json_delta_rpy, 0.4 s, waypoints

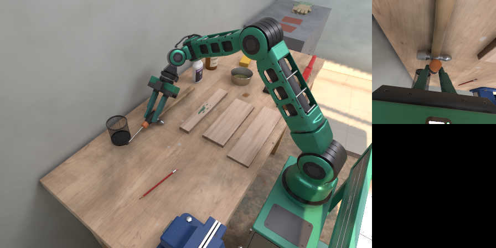R 906 99 45, 2 67 -74, -100 1 -1, 32. Camera 343 614 751, 42 -57 -71, -81 -59 0

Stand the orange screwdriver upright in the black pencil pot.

{"arm": {"position": {"x": -2.4, "y": 9.6, "z": 72.1}, "rotation": {"roll": -6.0, "pitch": -22.1, "yaw": 14.0}, "grip": 0.18}}
